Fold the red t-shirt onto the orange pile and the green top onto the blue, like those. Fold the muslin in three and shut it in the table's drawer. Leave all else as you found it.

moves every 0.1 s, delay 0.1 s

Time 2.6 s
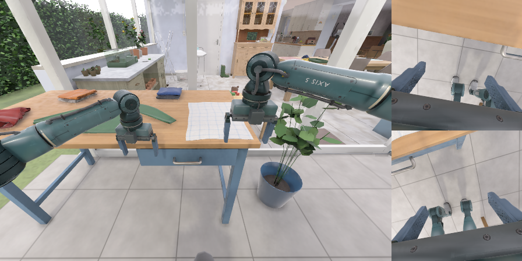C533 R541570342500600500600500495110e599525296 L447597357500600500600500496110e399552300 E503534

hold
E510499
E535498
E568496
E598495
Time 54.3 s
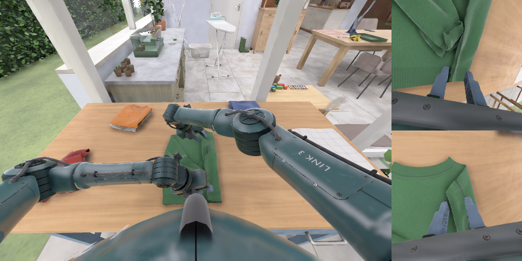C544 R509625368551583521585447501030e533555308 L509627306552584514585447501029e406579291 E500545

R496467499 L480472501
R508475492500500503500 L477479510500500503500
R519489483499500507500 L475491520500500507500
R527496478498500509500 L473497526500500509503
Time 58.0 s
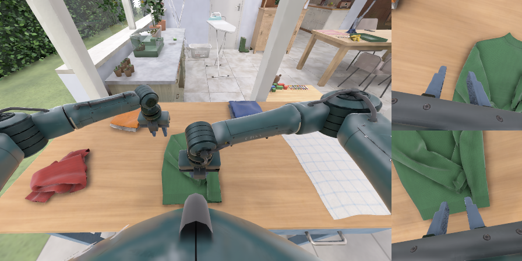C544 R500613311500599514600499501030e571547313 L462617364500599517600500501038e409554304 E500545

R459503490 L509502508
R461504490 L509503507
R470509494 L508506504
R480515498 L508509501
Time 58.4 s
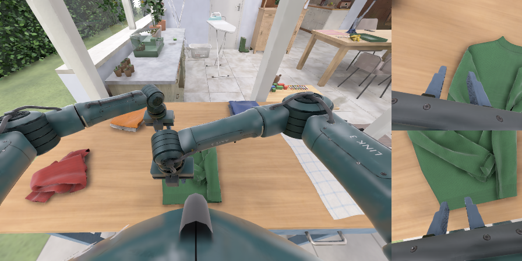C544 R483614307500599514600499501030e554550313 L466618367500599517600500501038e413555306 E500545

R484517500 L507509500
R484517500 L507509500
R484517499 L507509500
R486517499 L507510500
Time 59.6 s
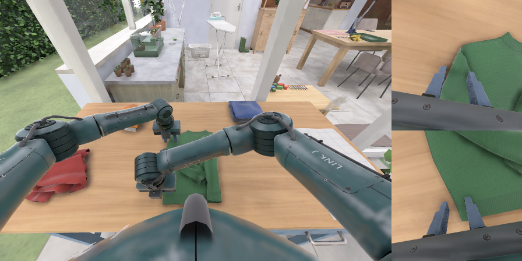C544 R473633307500599514600500501030e544559310 L471632367500599517600500501038e419562306 E500545

R500505500 L499507500
R500505500 L500506500
R500503500499500500500
L500501500
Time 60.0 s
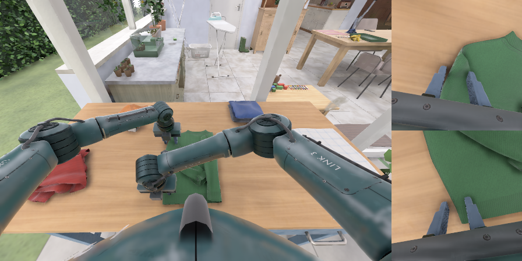C544 R473635307500599514600500501031e544560310 L471635367500599517600500501038e419563306 E500545

hold
hold
hold
R501501500500500500495 L502501500500500500492
R503501500500500500489 L503501500500500500484
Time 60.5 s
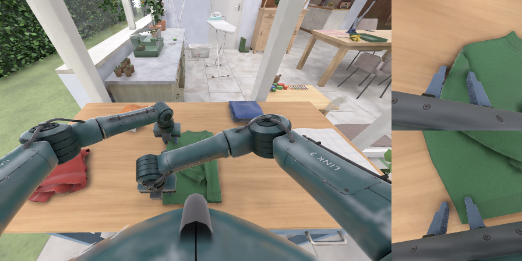C544 R473635307500599514600500501030e544560310 L471635367500599517600500501038e419563306 E500545

R504501500 L504501500
R503501501500500501493 L503501500500500500490e503496503
R503501501 L503500500500500500492e503496503
R503501501500500500496 L504500500500499500490
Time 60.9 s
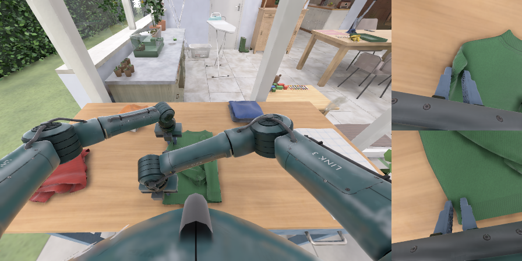C544 R474635307500599514600500501013e546560310 L472635367500599517600500501016e420562307 E500545

R504501501 L504501500
R504501500500500500495 L504501500500500500495
R504501500 L504501500500501500495
R503501500 L503501500
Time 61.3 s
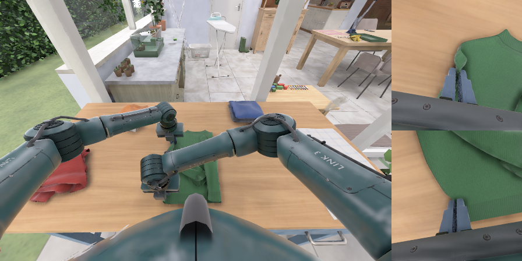C544 R476635307500599514600500501002e547560310 L474635367500599517600500501005e422563307 E500545

L502501500
hold
L501501500500500500490
hold
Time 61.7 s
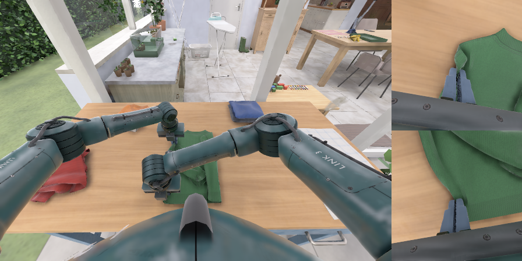C544 R476635307499599514600500501002e548560311 L475635367500598517600500501004e422563307 E500545

hold
hold
R502496500500500502500 L501495500500500503500
R504490500500500505500 L503490501501500506500
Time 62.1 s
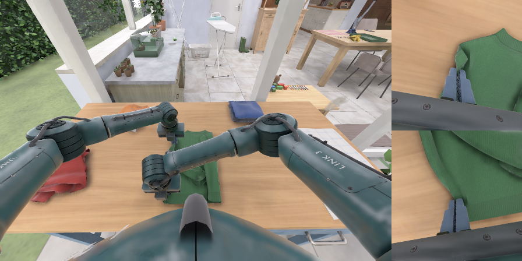C544 R477634307499599514600501501002e549560311 L475634367498599517600501501004e423562308 E500545

R505488501500500507500 L505488501501500507500
R505489500500500507500 L505489501500500507500
R505490500500500507500 L506490501500500507500
R506491499500500507500 L507491501501500507500
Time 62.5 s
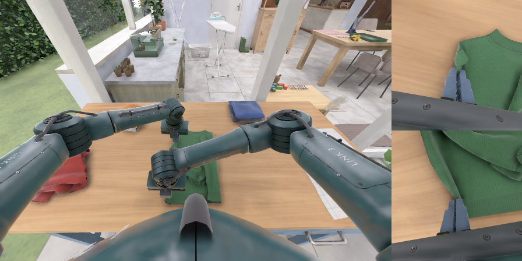C544 R479629307488598514599512501002e557558312 L477629367488598518599512501004e428559310 E500545

R508492499500500507500 L508492501500500507500
R508493500500500507500 L509493500500500507500
R509494500499500506500 L509493501500500507500
R509495499499500506500 L510494501501500507500
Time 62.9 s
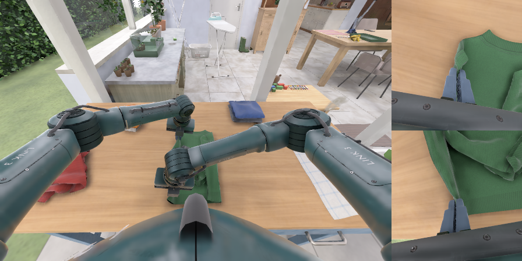C544 R482626307478597514598522501002e566558312 L481626368478596518598522501004e436557312 E500545

R510496499500500507500 L510495501501500506500
R510497499500500507500 L510497501500501506500
R509498499500500507500 L510498501500501507500
R509499499500500507500 L511498501501500507500
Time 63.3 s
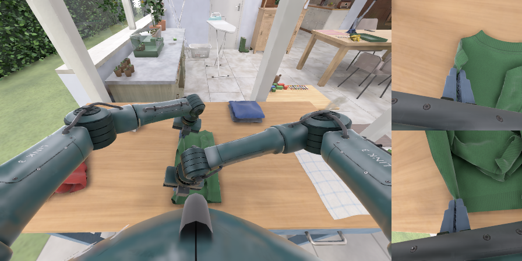C544 R486625306468594514595532501002e576558310 L485624368469593519595531500004e445556312 E500545

R510500500500500506500 L510499501501500507500
R509501500500499506500 L509500501500500507500
R507503499500499507500 L509502500500500507500
R507505499500500507500 L508504500501500507500
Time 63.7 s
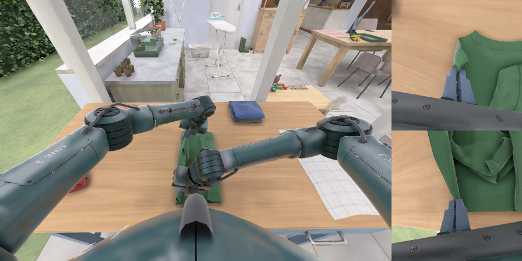C544 R490625306459590513591541502002e585560306 L489624369460589519591541501004e456557311 E500545

R507506500500500507500 L507505501501501507500
R506507500500500507500 L505506501500500507500
R504509500499500507500 L504508500500500507500
R503510499499500506500 L503509500501500506500
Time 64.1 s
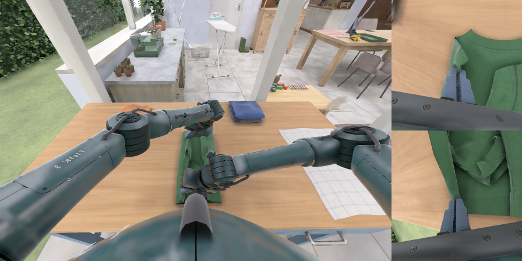C544 R492628306450586513586550501002e593564302 L492627369450585520586550501004e467559308 E500545

R502507500 L502506500
R501502500500500501500 L501502500500501501500
hold
hold
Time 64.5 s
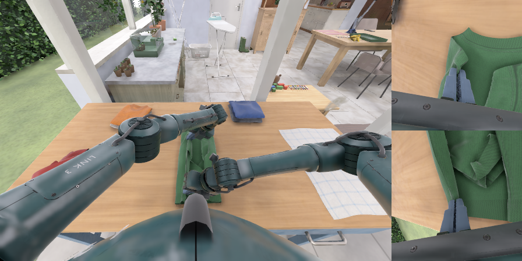C544 R493630306447584513585553501002e594565300 L492628369448583520585553500004e470560307 E500545

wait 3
R502500500500500500511 L502499500500500500510
R504499500500500500521 L504499500500500500518
R506498500 L507498500
R508496500500500500516 L508497500500499500513
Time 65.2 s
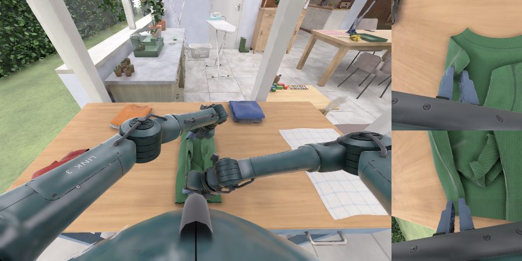C544 R494629306447584513585553501019e596564300 L494628369448583520585553500022e473560306 E500545

R510493500 L510493500
R512489500 L511488500
R516479501 L508476500
R519471502500501500500 L504467501500502500500
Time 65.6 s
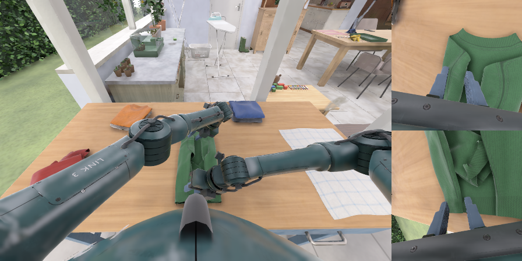C544 R499625306447584513585553501030e602560298 L498624369448583520585553501030e477557305 E500545

R518478510497507499500 L496476502498507498500
R516490518493512499500 L490491502496513496500e459487517
R515497522492515499500 L486498502496516495500e454490515
R516498523492515498503 L486498502496517495503
